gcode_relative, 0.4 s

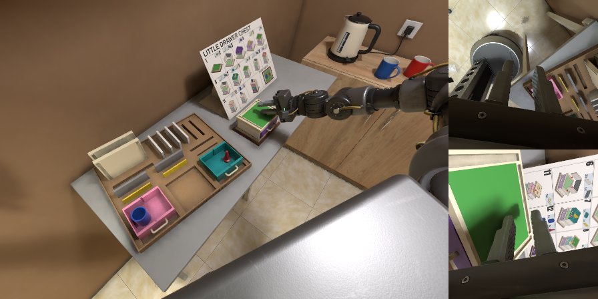R 615 -429 107, 74 46 -49, 41 26 87, 22. L 400 385 347, 0 0 -100, 87 -50 0, 26. Base. Camera 118 -31 641, 55 -26 -79, -42 -91 0

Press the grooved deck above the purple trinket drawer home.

T1 G91 G1 X-1.0 Y-47.1 Z-1.1 A8.0 B-12.5 C-0.9 S23.0
